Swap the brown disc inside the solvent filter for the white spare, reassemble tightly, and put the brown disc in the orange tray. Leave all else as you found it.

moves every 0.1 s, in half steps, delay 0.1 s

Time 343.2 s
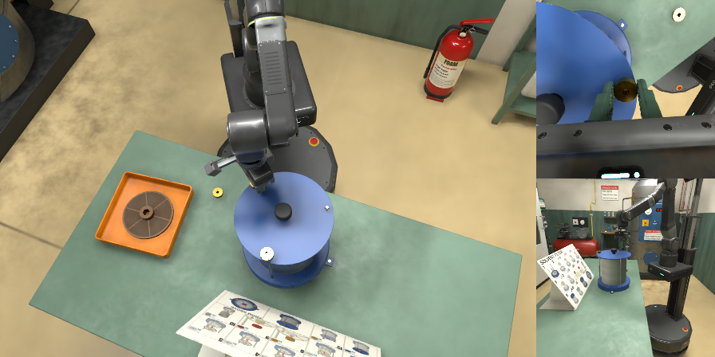C563 R478735366500600500471500596029e487621440

R501498502500618500500
R501498502500618500500
R501498502500618500500
R500498503500618500500
R500498503500620500500
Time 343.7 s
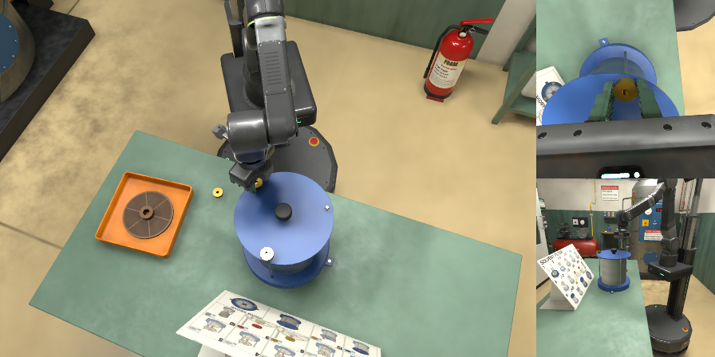C563 R478735365500600500573500568029e486621440

R501498502500620500500
R501498502500618500500
R501498502500618500500
R501498502500618500500
R501498502500618500500
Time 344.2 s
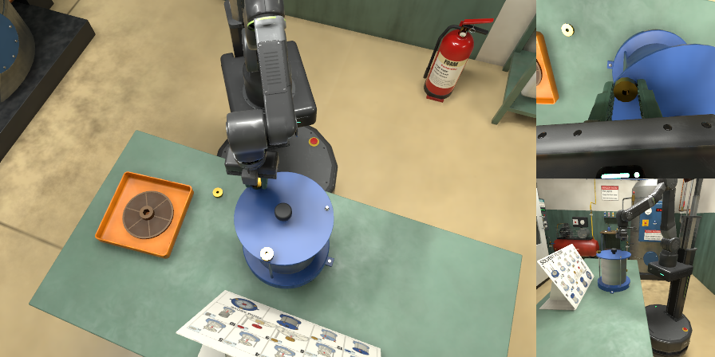C563 R478735365501600500593499464029e486621440

R501498502501620502500
R501498502501620502500
R501498502500618500500
R501498502500618500500
R501498502500618500500
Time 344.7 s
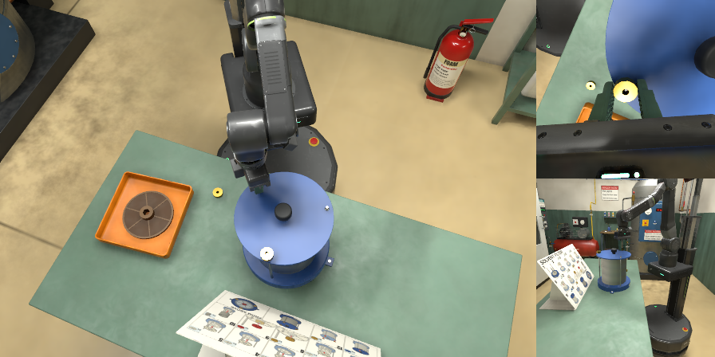C563 R478735366500600500509500400029e486621440

R501498502500620500500
R501498502500620500500
R501498502500618500500
R501498502500610500515
R501498502500570500512
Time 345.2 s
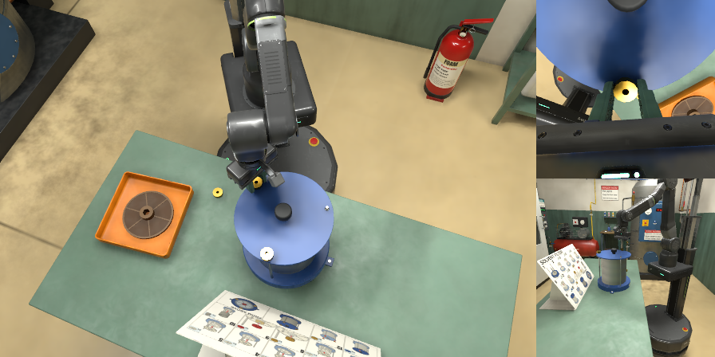C563 R478735366500600500415500448029e486621440

hold
R501498502500504500500
hold
hold
R498500501500490500500
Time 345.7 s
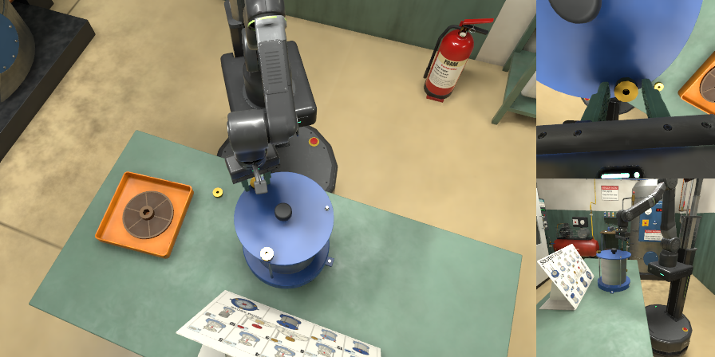C563 R478735366500600500406500467041e487621440

R498500501500450500500
R500500500500406500500
R501500502500386500500
R501500502500382500500
R500498503500382500500
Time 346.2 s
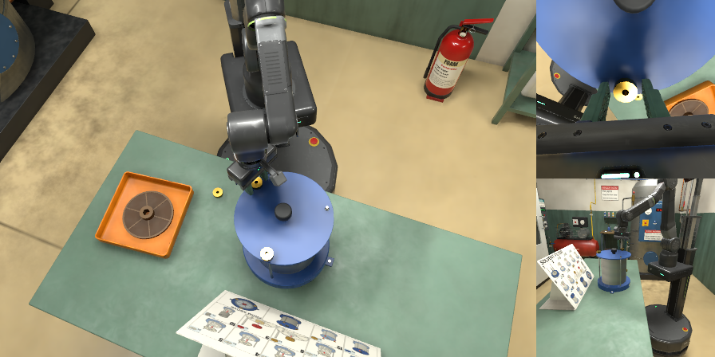C563 R478735365500600500449500414041e487621440

R500498503500382500500
R500498500500382500500
R500500500500380500500
R501500502500380500500
R500500503500382500500
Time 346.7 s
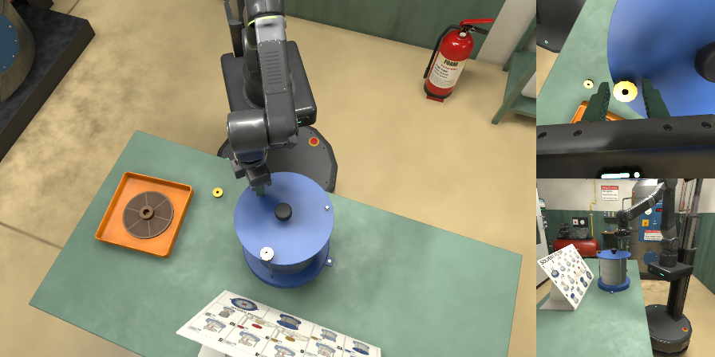C563 R478735365500600500556500417041e486621440

R501498502500382500500
R500498500500382500500
R500500500500382500500
R500500503500382500500
R500498503500380500500
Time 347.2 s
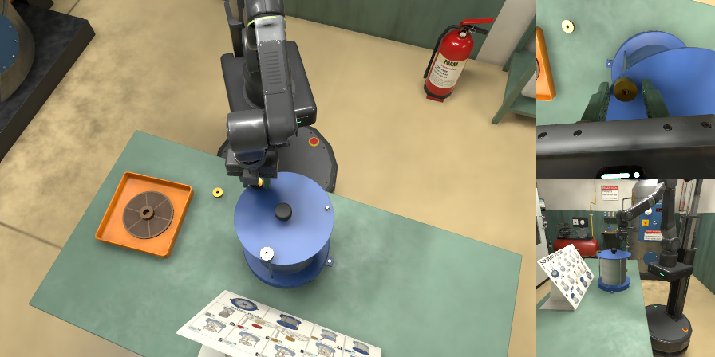C563 R478735365500600500599500513041e486621440

R500498503500380500500
R500500500500382500500
R500500500500382500500
R501498502500382500500
R501498502498382501500
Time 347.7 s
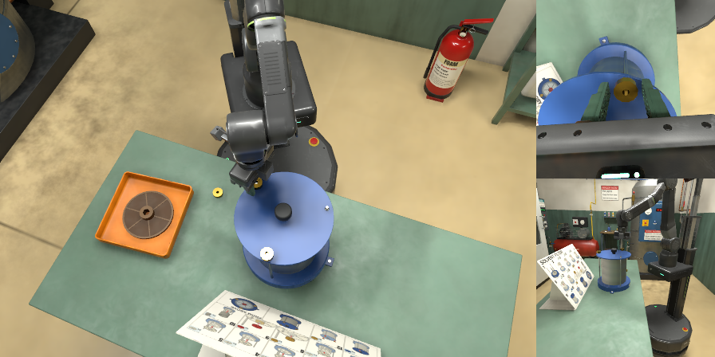C563 R478735365501600500532499595041e486621439

R501500502498382501500
R500500503500382500500
R498500501500382500500
R498498501500382500475
R501498502500380500500
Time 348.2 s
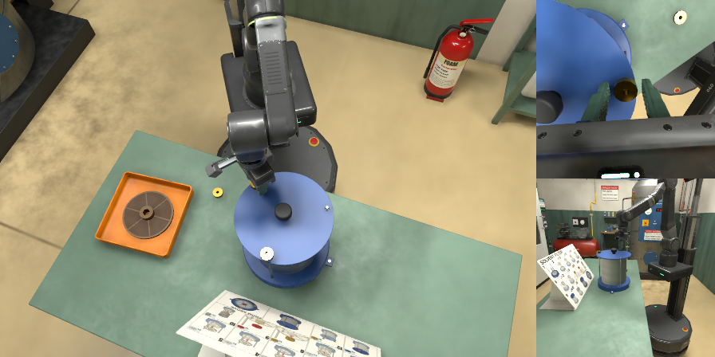C563 R478735366500600500429500570041e487621440

R501498502500388500500
R500500500500432500500
R498500501500476500500
hold
hold
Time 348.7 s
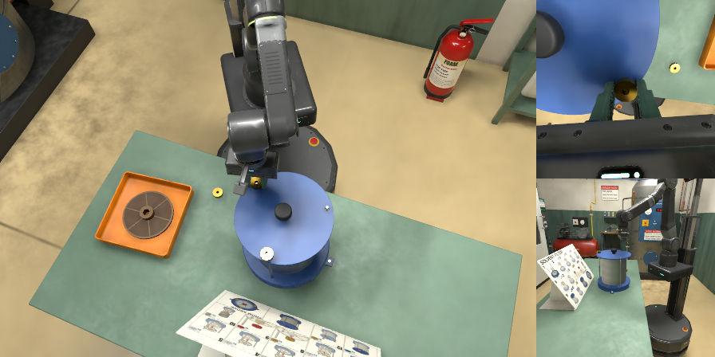C563 R478735366500600500401500513027e487621440

hold
hold
R501500502500550500500
R501500502500600500500
R501500502500616500500
R500500500500618500500
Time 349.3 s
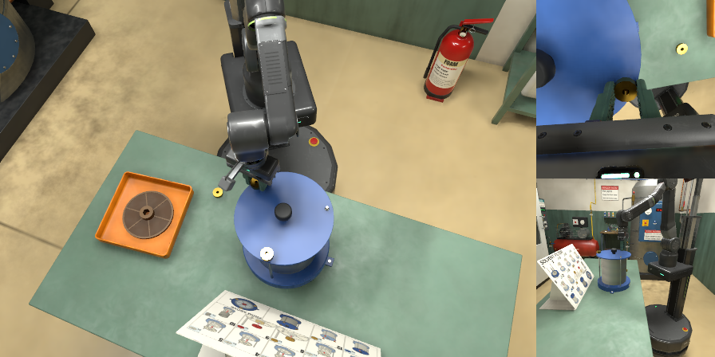C563 R478735366500600500425500566027e487621440

R500500500500620500500
R500500500500618500500
R501500502500618500500
R501500502500618500500
R501500502500618500500
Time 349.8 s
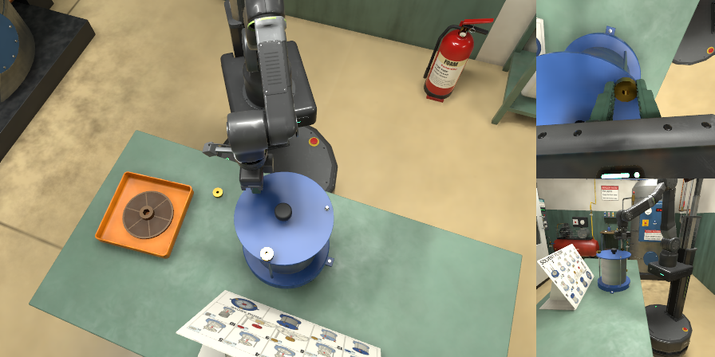C563 R478735366500600500526500597027e486621439

R501500502500620500500
R501500502500620500500
R501500502500618500500
R501500502501618502500
R501500502501618502500
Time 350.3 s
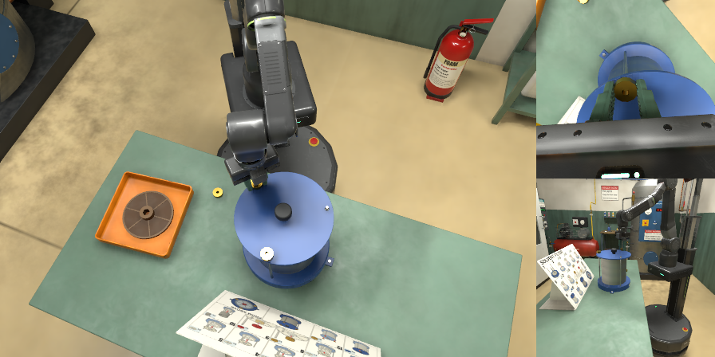C563 R478735365500600500598500519027e486621439

R501500502500620500500
R501500502500620500500
R501500502500618500500
R501500502500618500500
R501500502500618500500
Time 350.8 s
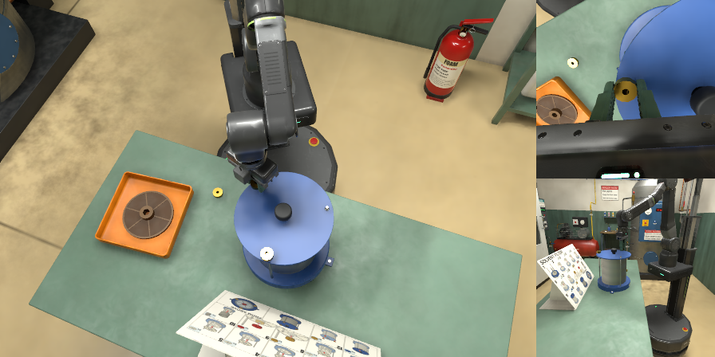C563 R478735365500600500560500420027e486621440

R501500502500618500500
R501500502500620500500
R501500502500620500500
R501500502501618502500
R501500502501618502500
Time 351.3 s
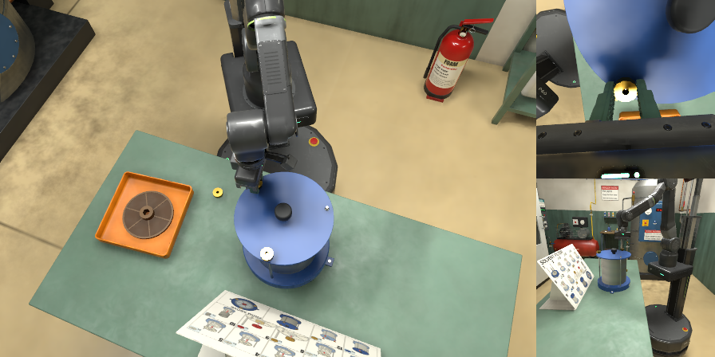C563 R478735366500600500455500411027e486621440

R501500502500618500500
R501500502500612500514
R501500502500570500500
R501500502500524500500
hold
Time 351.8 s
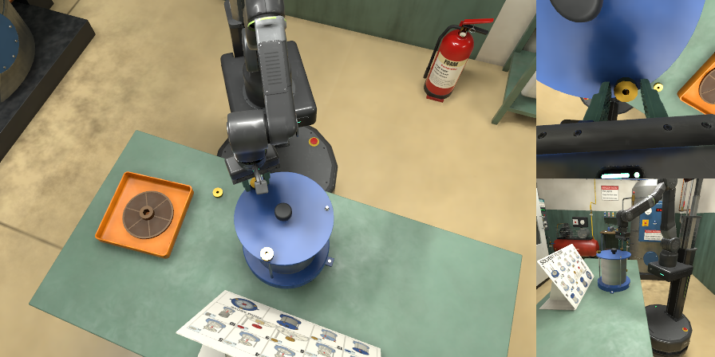C563 R478735366500600500406500466041e487621440

R500500500500492500500
R498498501500450500500
R498498501500406500500
R501498502500386500500
R501500502500382500500
